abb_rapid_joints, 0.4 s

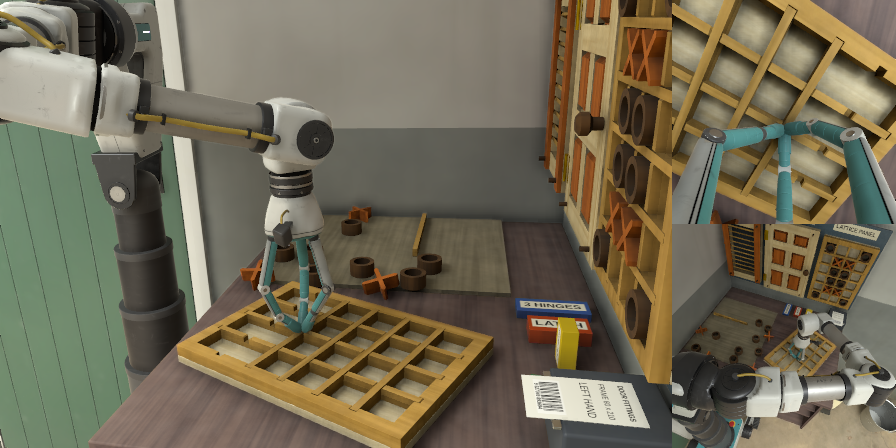R joints 81 75 -98 106 -98 74 60, 420 -356 38, 1 0 -100, -88 47 -1, 0, tips 0 -5 199, 6 2 198, -3 2 198. Torso joints 448. Base. Camera 600 -1120 458, -15 93 -32, 99 14 -4
MoveAbsJ [80.6,74.8,-98.0,105.9,-97.9,73.8,60.5], vmax, fine, tool0;
g_MoveTo 0.0;
Set_thumb [0.0,-4.9,198.9];
Set_index [6.3,2.2,197.7];
Set_middle [-2.9,2.4,197.8];
Set_torso [447.9];
Set_base [0.0,0.0,0.0];

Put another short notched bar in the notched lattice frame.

MoveAbsJ [80.4,74.8,-97.6,106.0,-97.7,74.4,60.5], vmax, fine, tool0;
g_MoveTo 31.2;
Set_thumb [0.0,16.1,189.9];
Set_index [-20.3,-12.6,185.7];
Set_middle [23.0,-12.6,185.4];
Set_base [-0.3,0.0,0.0];
